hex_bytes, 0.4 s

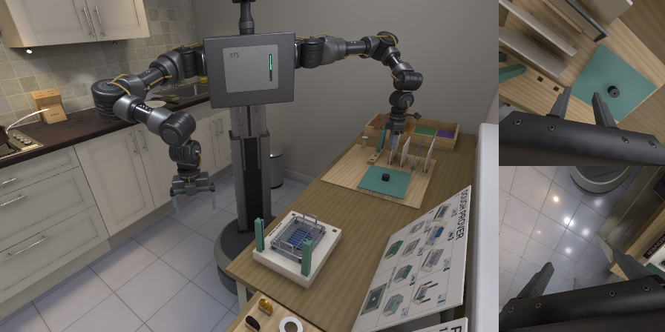R -209 528 717, 0 100 0, 99 0 13, 110. L 634 524 1131, 0 100 0, -26 0 -97, 40. Base. Camera 1413, -3 47 88, 100 6 0

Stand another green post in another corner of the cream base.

80080080080080080000077D3736817F780597BA2D800800800
